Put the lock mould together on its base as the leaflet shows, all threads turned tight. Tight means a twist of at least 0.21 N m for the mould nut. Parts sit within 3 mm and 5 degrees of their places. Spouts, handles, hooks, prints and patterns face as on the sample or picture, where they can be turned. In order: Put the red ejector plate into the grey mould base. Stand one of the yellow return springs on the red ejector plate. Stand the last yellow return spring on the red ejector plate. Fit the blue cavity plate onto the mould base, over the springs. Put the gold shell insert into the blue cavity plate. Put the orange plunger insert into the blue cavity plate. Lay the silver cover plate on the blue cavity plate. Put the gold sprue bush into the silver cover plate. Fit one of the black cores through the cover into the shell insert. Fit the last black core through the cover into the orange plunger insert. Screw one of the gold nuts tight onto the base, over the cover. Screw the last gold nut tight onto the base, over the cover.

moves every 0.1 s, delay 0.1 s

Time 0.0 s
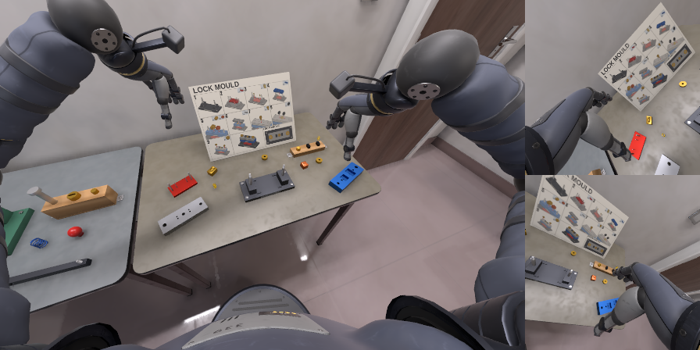C551 R548571334500600500494500600096t515488623i521606624m504606625r487607622l472604602e620557289 L443564354500600499507499400096t515512623i521394624m504394625r487393622l472396602e385551288

hold
B503500506
B511500520
B518501534
L497502503 B519501537
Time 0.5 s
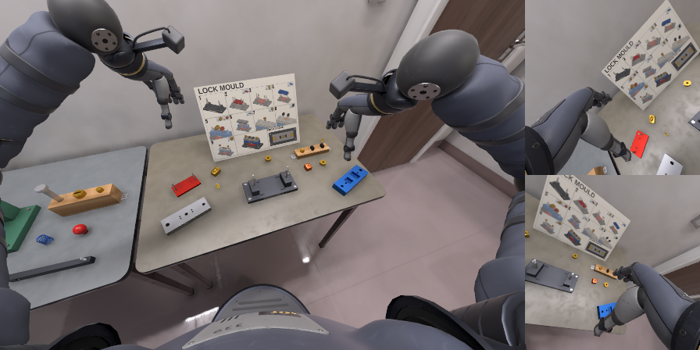C551 R548571334500600500494500600096t515488623i521606624m504606625r487607622l472604602e621557288 L443563354500600500507500400096t515512623i521394624m504394625r487393622l472396602e385552290

R497501503 B513500525
R500499498
L504496495
L504497497
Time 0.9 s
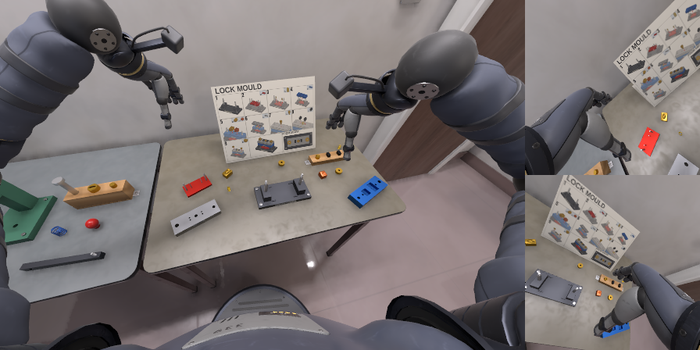C551 R548571334500600500494500600096t515488623i521606624m504606625r487607622l472604602e621557289 L443564354500600499507499400096t515512623i521394624m504394625r487393622l472396602e385551288

hold
hold
hold
hold
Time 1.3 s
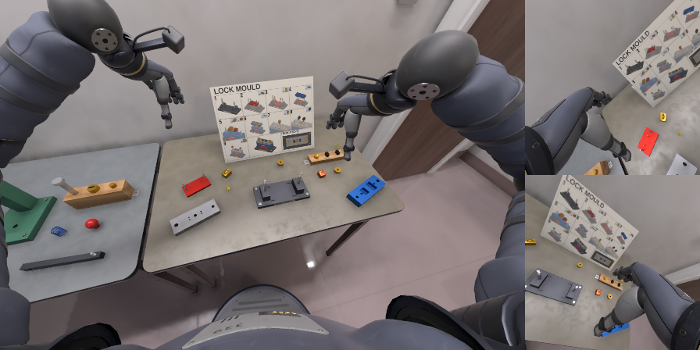C551 R548571334500600500494500600096t515488623i521606624m504606625r487607622l472604602e621557289 L443564354500600499507499400096t515512623i521394624m504394625r487393622l472396602e385551288

hold
hold
hold
hold
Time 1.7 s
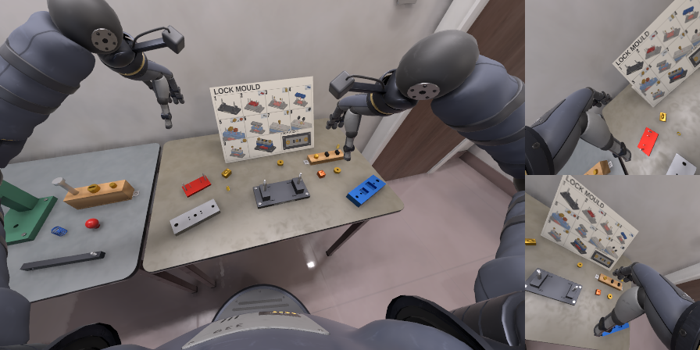C551 R548571334500600500493500600096t515488623i521606624m504606625r487607622l472604602e620557289 L443564354500600499507499400096t515512623i521394624m504394625r487393622l472396602e385551288

hold
hold
hold
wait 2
Li501500500r500505501
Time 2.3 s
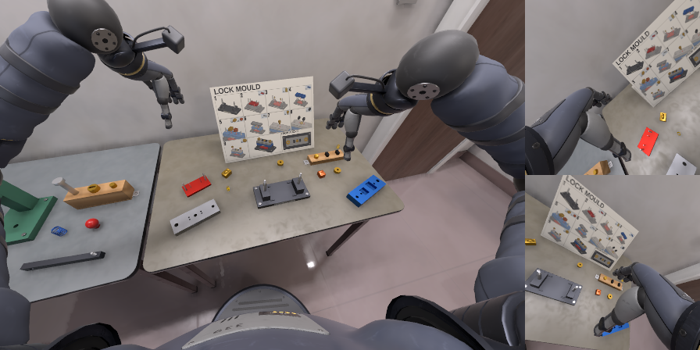C551 R548571334500600500494500600096t515488623i521606624m504606625r487607622l472604602e620557289 L443564354500600499507499400096t515512623i521394624m504394625r487393622l472396602e385551288

Lm501500500r500528499l501515506
Li502500500m502500500r501560478l505546502
Lr502558452l507563477
Lr504534448l506547454
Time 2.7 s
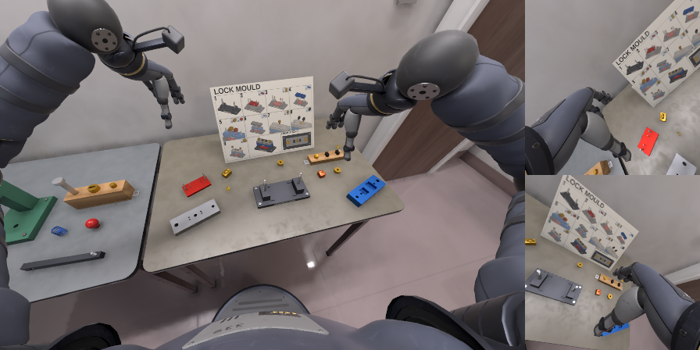C551 R548571334500600500494500600096t515488623i521606624m504606625r487607622l472604602e620557289 L443564354500600499507499400096t515512623i523395624m505394625r486441611l474429608e385551288

Ll503518458
Ll500500480
Lr500499497l501500496
R501501502 L500502500t500494501i501510501m500507500l501500497
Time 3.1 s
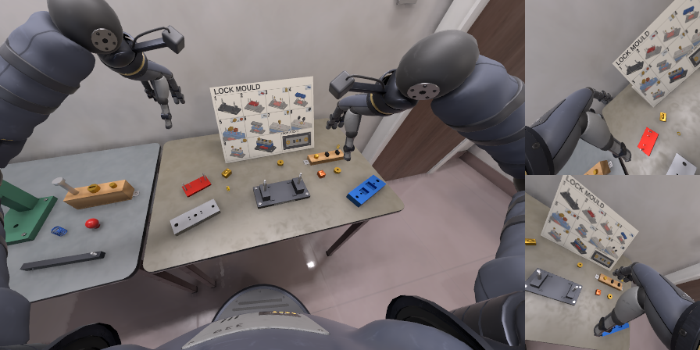C551 R548571334500600500494500600096t515488623i521606624m504606625r487607622l472604602e620557289 L443564354500600499507499400096t515512623i523394624m506394625r490460567l478461562e385551288

R504504506 L499509499500499500500t500488501i501515501m500512500r500500499
R509508514500499500500 L498519498500497500500t500488501i500514500m500512500
R515513524500497500500 L498531498500493500500i500504500m500510500
R520518532500494500500 L497540498501488500500t500495500i500502500m500505500
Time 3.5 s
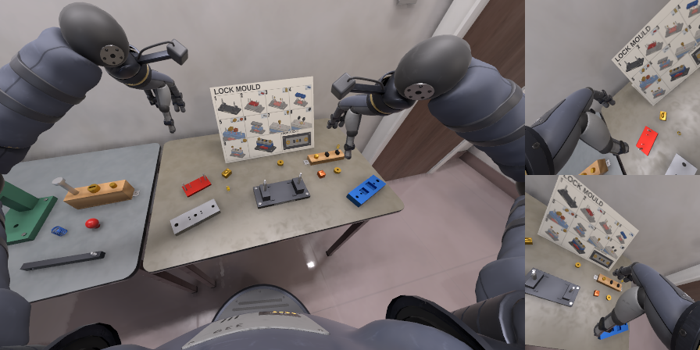C551 R551574339500600500492500600096t515488623i521606624m504606625r487607622l472604602e621558288 L442570354500600500510500401077t515500624i524410625m506406625r490460566l479461560e384554288

R523521537500492500500 L497545497501486500500i500502500m500501500
R524522539500492500500 L497547496500485500500t500488500i500507500m500504499r500500498l500499498
R524522539501492500500 L496548497500485500500t500497500i500501500m500502500r500499500l500499500e501517498
R524522539501492500500 L496548497501485500500t500501500i500498500m500501500r500500501
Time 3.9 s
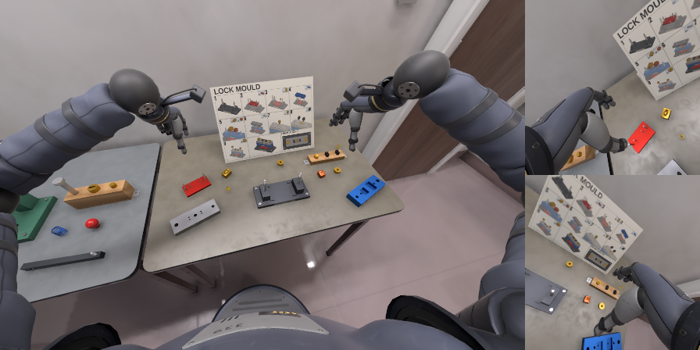C551 R560583355500600499481501598096t515488623i521606624m504606625r487607622l472604602e624562284 L441590352500600500531500405065t515492624i524414625m506411625r490460565l479461559e383562286

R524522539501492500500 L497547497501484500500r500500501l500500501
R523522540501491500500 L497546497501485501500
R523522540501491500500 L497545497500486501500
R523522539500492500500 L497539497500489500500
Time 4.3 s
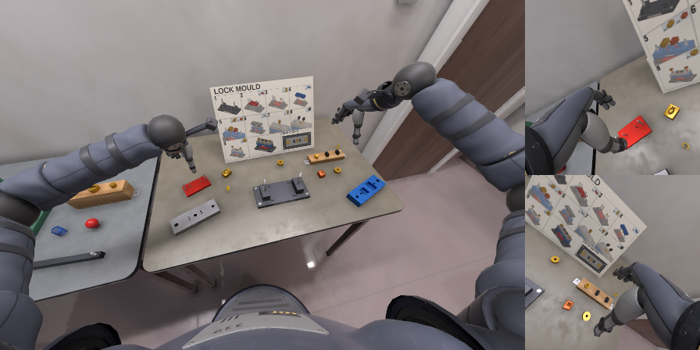C551 R571593372500600500468501595096t515488623i521606624m504606625r487607622l472604602e622566285 L439611351499600502552502415070t515496624i524411625m506411625r490460566l478461560e384571285

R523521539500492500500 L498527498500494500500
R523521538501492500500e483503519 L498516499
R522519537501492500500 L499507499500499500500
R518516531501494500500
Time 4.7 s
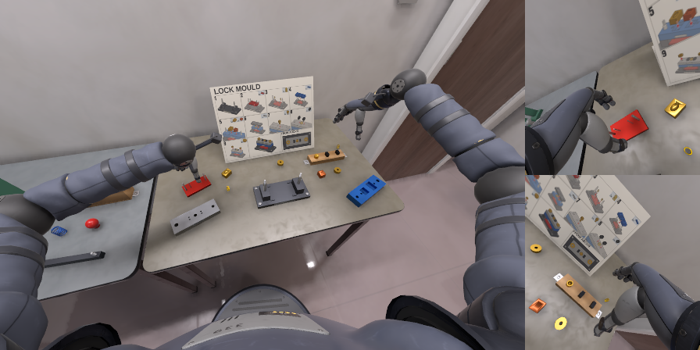C551 R582603389500600499456501590096t515488623i521606624m504606625r487607622l472604602e616569292 L438622350499600501559502419070t515496624i524411625m506411625r490460566l478461560e386578284

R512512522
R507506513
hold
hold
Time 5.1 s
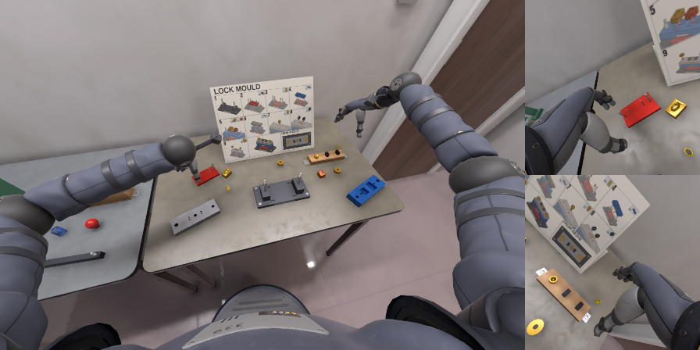C551 R587607398500600499453500588096t515488623i521606624m504606625r487607622l472604602e608569300 L438621350499600502560502420070t515496624i524411625m506411625r490460566l478461560e386578284

hold
hold
L503500505
R500500500 L507500512e509497510
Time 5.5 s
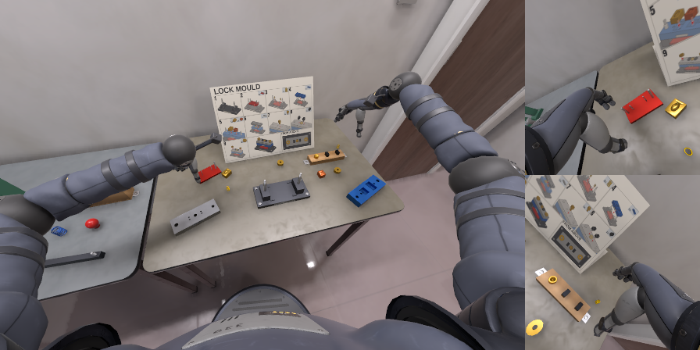C551 R587607398500600500453500588096t515488623i521606624m504606625r487607622l472604602e608569300 L438621350499600501560502420070t515496624i524411625m506411625r490460566l478461560e386578284

L511500522500499500500
L514500528
L513500523
L508499515
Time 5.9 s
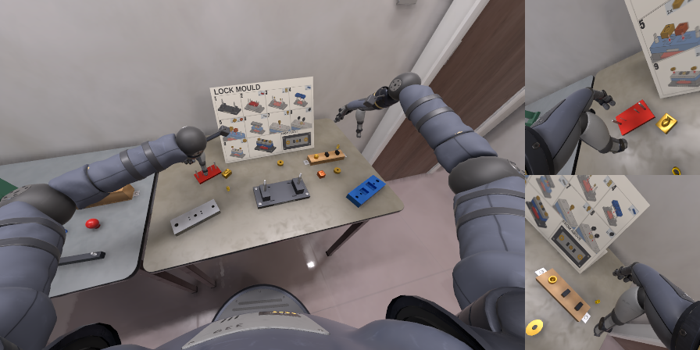C551 R587607398500600500453500588096t515488623i521606624m504606625r487607622l472604602e608569300 L443622360499600501560501420070t515496624i524411625m506411625r490460566l478461560e392578291

L503499507501499500500
hold
hold
hold
hold
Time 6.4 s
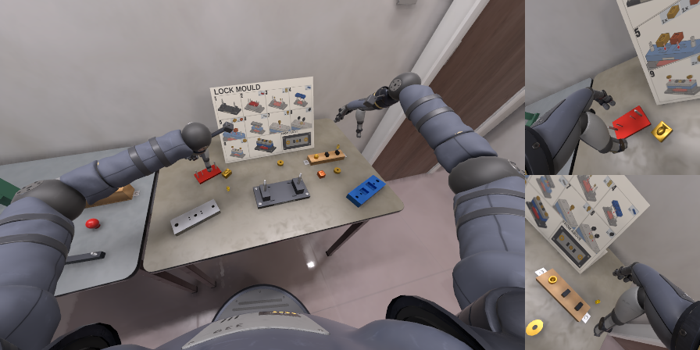C551 R587607398500600500453500588096t515488623i521606624m504606625r487607622l472604602e608569300 L445622363499600502561502421070t515496624i524411625m506411625r490460566l478461560e396578293

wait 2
L502500503
L503500506
L503500507
L503500506
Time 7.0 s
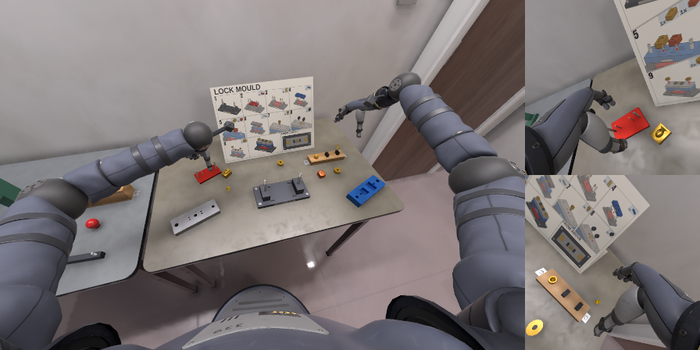C551 R587607398500600500453500588096t515488623i521606624m504606625r487607622l472604602e608569300 L446622364499600502561502421070t515496624i524411625m506411625r490460566l478461560e397578294

L502500503
hold
hold
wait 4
L499506500
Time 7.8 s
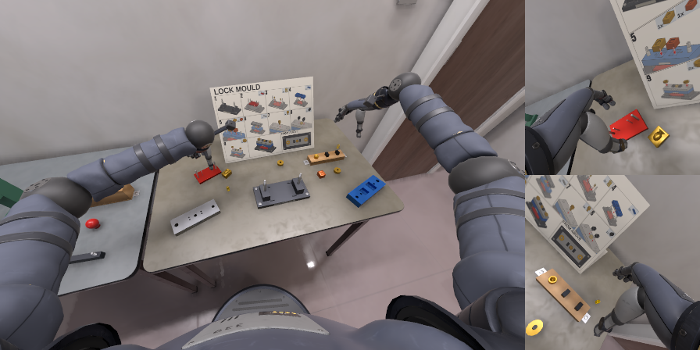C551 R587607398500600500453500588096t515488623i521606624m504606625r487607622l472604602e608569300 L446622366499600502561502421070t515496624i524411625m506411625r490460566l478461560e398578295

L499514501
L499523502
L499528502e503509499
L499528501
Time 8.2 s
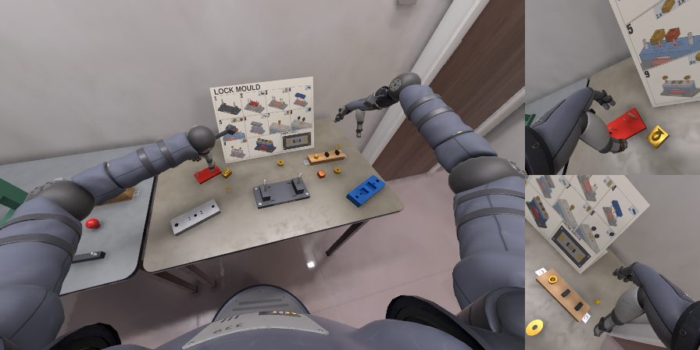C551 R587607398500600500453500588096t515488623i521606624m504606625r487607622l472604602e608569300 L446628366499600502561502421070t515496624i524411625m506411625r490460566l478461560e399581294

L499522501500500500500
L500517500
L500513499
L500507500
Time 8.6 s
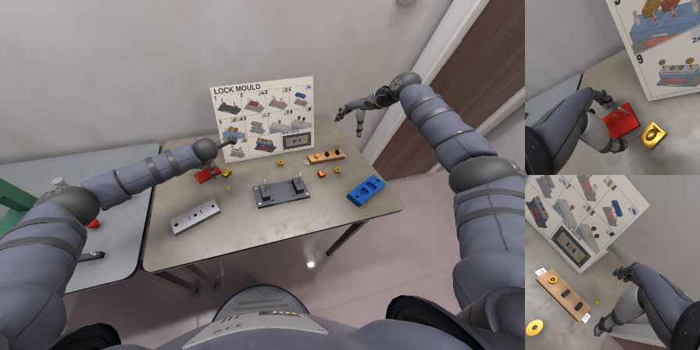C551 R587607398500600500453500588096t515488623i521606624m504606625r487607622l472604602e608569300 L446638366499600501561502421070t515496624i524411625m506411625r490460566l478461560e400584293

L500503500
hold
hold
Lt500495500i500505500m500505500
hold
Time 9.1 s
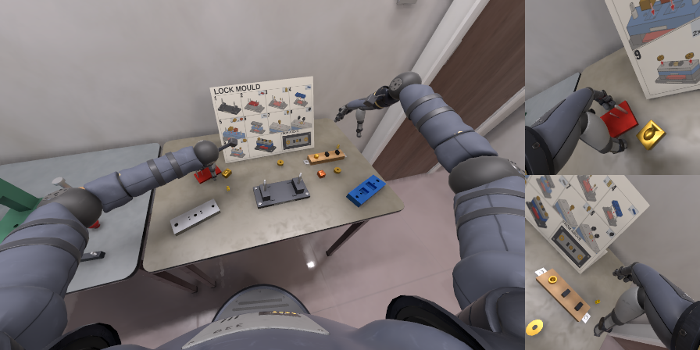C551 R587607398500600500453500588096t515488623i521606624m504606625r487607622l472604602e608569300 L446639367499600501561502421070t515496624i524411625m506411625r490460566l478461560e400585293

Li500505500m500505500
Lt500495500i500505500m501505500
L499501500t501495500i500505500m501505500
Lt501494500i500505500m500505500
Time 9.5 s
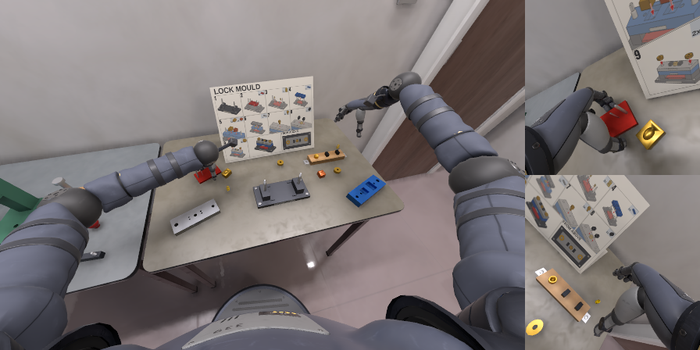C551 R587607398500600500453500588096t515488623i521606624m504606625r487607622l472604602e608569300 L446639367499600501561502421061t514493624i524417625m506417625r490460566l478461560e400585293

Li500505500m500505500
Lt500494500i500505500m500505500
Lt500499500i500505500m499500500
Lt500493500i500502500m500502500
Lt501483499i499505499m500506498r500500497l501500498
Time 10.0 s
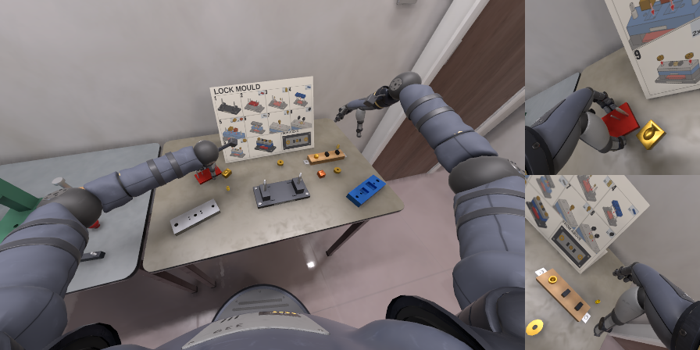C551 R587607398500600500453500588096t515488623i521606624m504606625r487607622l472604602e608569300 L446639367499600501561502421054t515491624i524423626m506422625r490460566l478461560e400585293

Lt502474496i499510498m500511497
L499497500t502473496i499511498m500511497r500500497l501500497
L499490500t502473496i499513498m500513497r500500497
L503481499r500500497l500500498
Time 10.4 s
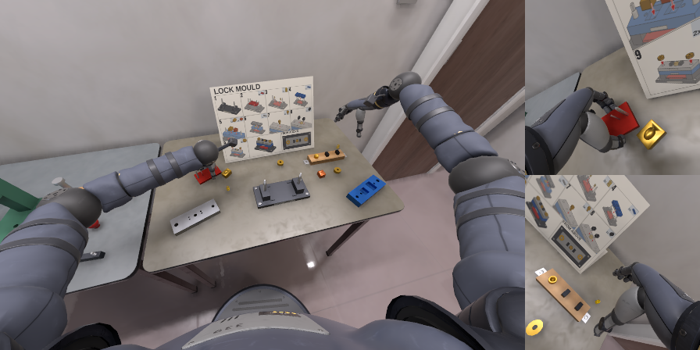C551 R587607398500600500453500588096t515488623i521606624m504606625r487607622l472604602e608569300 L446639366499600501561501421051t515488624i524423625m506423625r490460563l479460557e400585293

L509474497500501500500m499513497r500500497l500500498
L521470494501503500500r500500497l500500498e504488508
L533471489501506500500e510489511
L541474486501508499500r500499497l500499498e515493512
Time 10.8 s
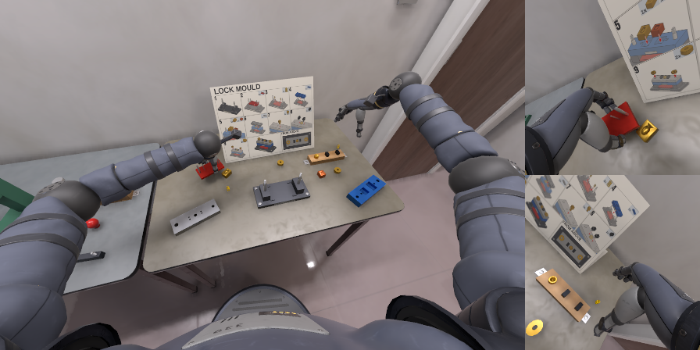C551 R587607398500600500453500588096t515488623i521606624m504606625r487607622l472604602e608569300 L452628364499600502559502419050t515488624i524423625m506423625r490460559l479460554e400581295

L545477485500508499500e519495513
L546478485500508499500e523494515
L547480484501508499500r499499499l500499498
L548482484501508498500
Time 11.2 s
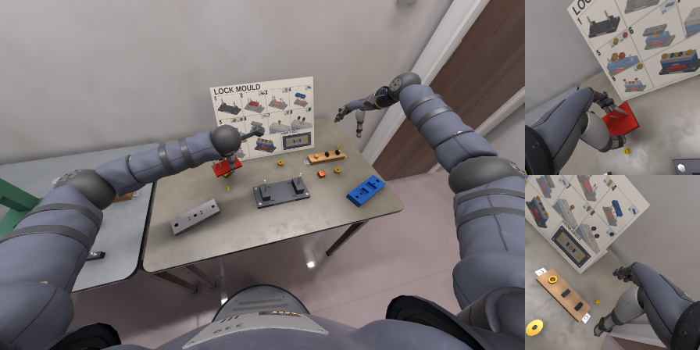C551 R587607398500600500453500588096t515488623i521606624m504606625r487607622l472604602e608569300 L472618358501600503548502412050t515488624i524423625m506423625r490459557l478459552e408579301

L548483484500508498500
L548484484500508499500r500498499e530496512
L548485484500509499500e530487513
L549487484500509498500e531481513
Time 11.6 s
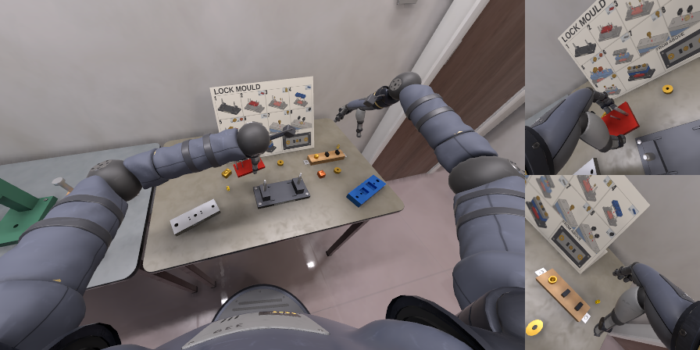C551 R587607398500600500453500588096t515488623i521606624m504606625r487607622l472604602e608569300 L493611350504600504537502407050t515488624i524423625m506423625r490458556l478459551e421577306

L549488484501508498500e532477512
L546491485501507498500e532480509
L541495486500506499500e531490505
L530505490500504499500e524502501
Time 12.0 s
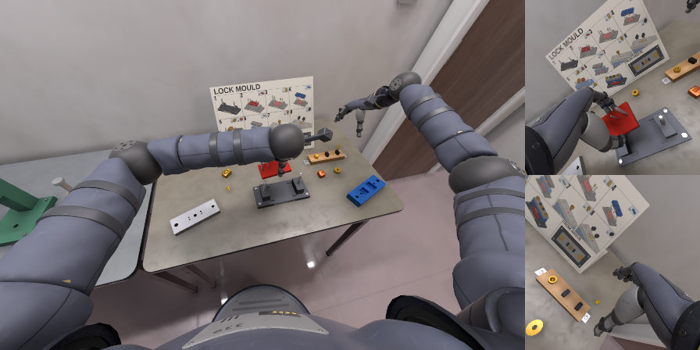C551 R587607398500600500453500588096t515488623i521606624m504606625r487607622l472604602e608569300 L514606344506600504526502403050t515488624i524423625m506423625r490457556l478459551e435569311

L515519495e511509499
L504531498
L500538499
L499534500
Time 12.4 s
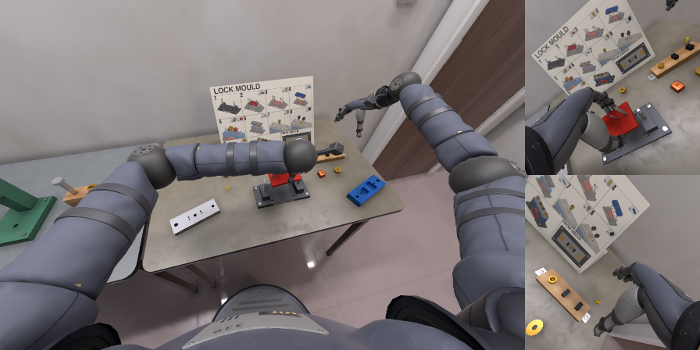C551 R587607398500600500453500588096t515488623i521606624m504606625r487607622l472604602e608569300 L521616341507600504523502403050t515488624i524423625m506423625r490457556l478459551e442572311

L499524500
L500513500
L500505500
hold
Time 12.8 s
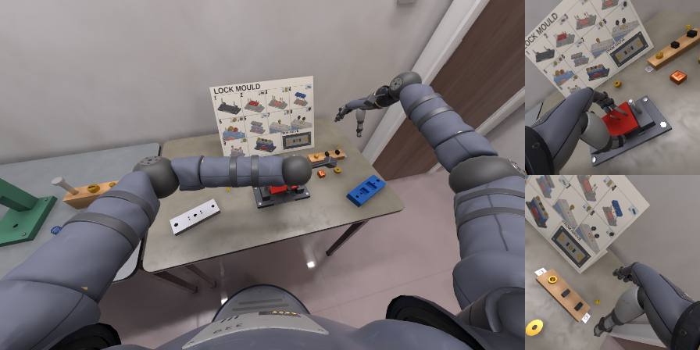C551 R587607398500600500453500588096t515488623i521606624m504606625r487607622l472604602e608569300 L520626342507600504523502403050t515488624i524423625m506423625r490457556l478459551e442578309

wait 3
Ri501500500r500492501l500499501
Ri502500500m501500500r500462496l502480507
Ri502500500m502500500r502437471l505448498
Rm502500500r502447450l507438471
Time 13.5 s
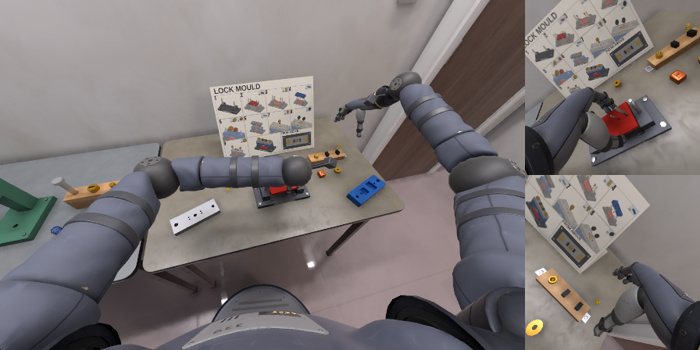C551 R587607398500600500453500588096t515488623i522605624m504606625r487593623l472599605e608569300 L521626342507600504523502403050t515488624i524423625m506423625r490457556l478459551e442578309

Rr502474452l505459452
Rr501496473l502486462
Rl500500483
hold
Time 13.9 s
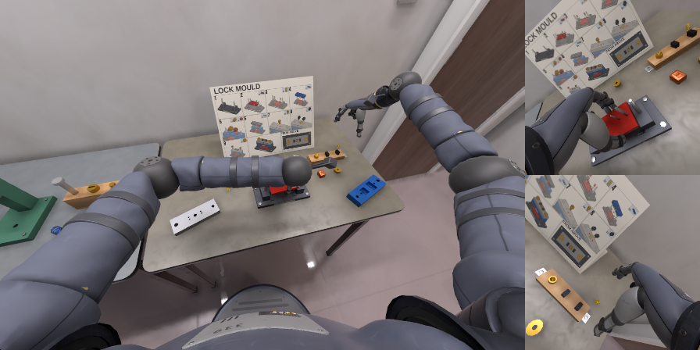C551 R587607398500600500453500588096t515488623i523606624m506606625r490540569l478538565e608569300 L521626342507600504523502403050t515488624i524423625m506423625r490457556l478459551e442578309

Rt500508501i500489501m500492500r500500498l501501498 L500499500499500501500
Rt500512501i500485501m500488500r500500499 L499500502498500502500
Rt500512501i501487500m500488500 L499501503498500502500
Rt500512500i501489500m500488500l500500499 L500501501
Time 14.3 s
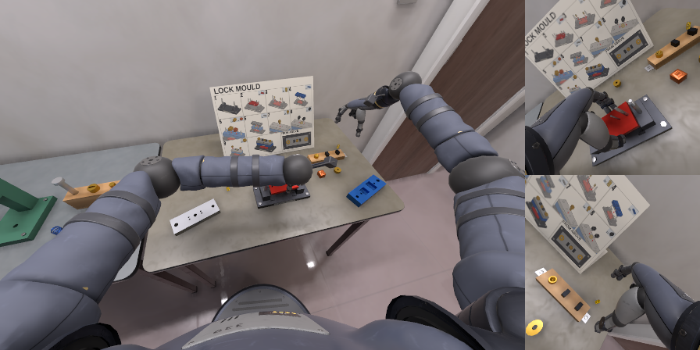C551 R587607398500600500453500588087t515495624i523595626m506599625r490540566l479539560e608569300 L520626342506600503523501403050t515488624i524423625m506423625r490457556l478459551e442578309

Rt500513500i500488500m500488500 L501501500
Rt500513500i500487500m500488500 L500502500
Rt500512500i500488500m500488500 L499503499
Rt500511500i500488500m500488500 L497502499e498496501
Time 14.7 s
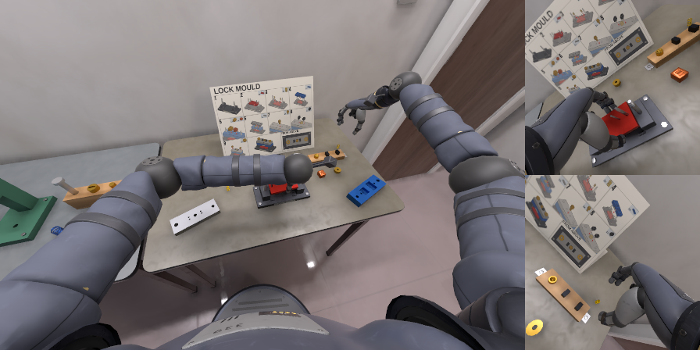C551 R587607398500600500453500588061t515508624i524582625m506586625r490540566l479539560e608569300 L520627343505600502523501403050t515488624i524423625m506423625r490457556l478459551e443578309

Rt500510500i500490500m500488500 L497501499499500502500e499496501
Rt500509500i500495500m500493500 L498500500499500504500t501474495
Rt500503500i500497500m500495500 L500502500499500505500
Rt500503500m500496500 L501503500499500505500
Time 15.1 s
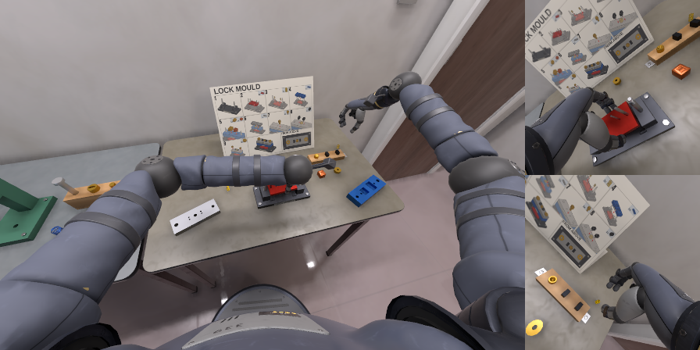C551 R587607398500600500453500588031t515523624i524567625m506570625r490540566l479539560e608569300 L520628342502600501523500403050t516488624i524423625m506423625r490457556l478459551e443577309

Rt500502499i500498499m500498499 L500504500500500504500
Rt501513497i499493498m500494498r500500498l500500498 L500504499502500502500
Rt500503500i500498500m500498500r500500499l501500500 L501505499503500501500
Rt501509498i499496499m500495499r500500498l500500499 L501505499503500501500
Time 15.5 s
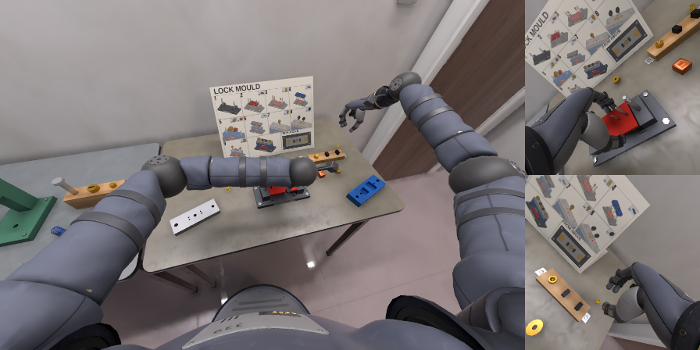C551 R587607398500600500453500588022t515528624i524564624m506566624r490540566l479539559e608569300 L520630342496600501523502403050t516488624i524423625m506423625r490457556l478459551e446578309

Rt499495501i500504501m500502501r500500501l500500501 L501505499503500501500
L501505499503500501500
Ri501504501 L500504500503500500500e501509497
Rt500498501 L500504500e500513495
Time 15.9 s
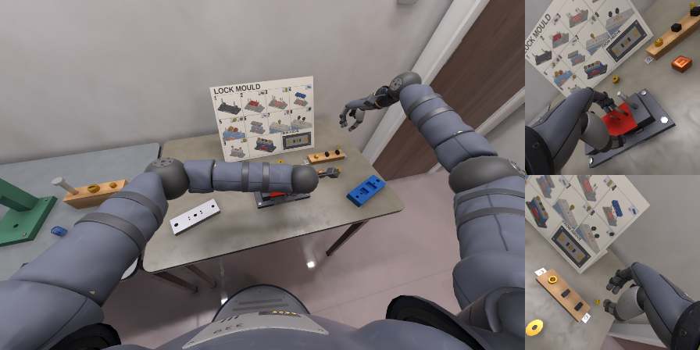C551 R587607398500600500453500588020t515530623i523565625m506565625r490540565l478539559e608569300 L520632342495600506523507403050t515488624i524423625m506423625r490457556l478459551e448579309

L500504499e501508497
L501502497e502503499
L501500497499500500500e501503499
L500500499496500499500e499502499
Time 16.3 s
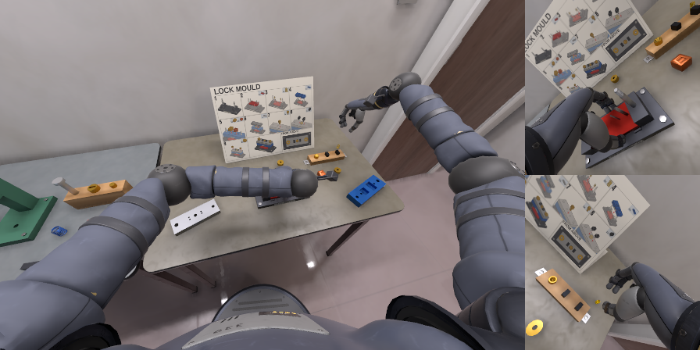C551 R587607398500600500453500588023t515527624i524566625m506566625r490540566l478539559e608569300 L520634342495600507523508403050t515488624i524423625m506423625r490457556l478459551e448583308

L500502500494500499500e499500500
L500503501495500499500
L500502501497500499500
hold
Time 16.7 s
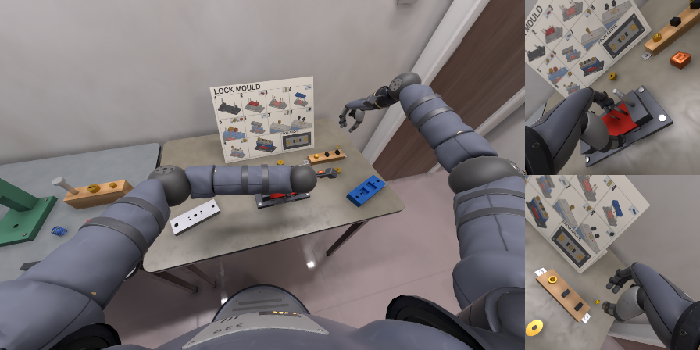C551 R587607398500600500453500588023t515528624i524566625m506566625r490540566l478539559e608569300 L520635342496600501523502403050t515488624i524423625m506422626r490457556l478459551e447583307

hold
R501504502 L500501500t500480497i499510498m500510497
R503510504 Lt500493500i500503500m500503500
R505520507 Lt500501500i500499500m500499500
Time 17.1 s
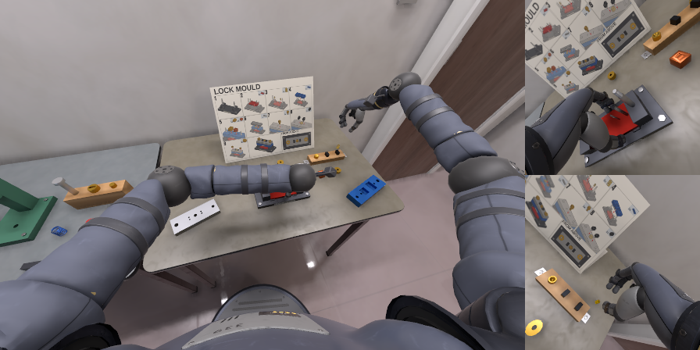C551 R587608398500600500453500588023t515528624i524566625m506566625r490540566l478539559e608569300 L520636342497600500523501403051t515488624i524423625m506423625r490457556l478459551e447584307

R506527511 L500500500t500502500i500498500m500498500
R507531512 L500499500t500503500i500497500m500497500
R507530511 L499497500t500504500i500496500m500496500
R505522508 L499493500t500506500i500492500m500492500r500502504l500500503
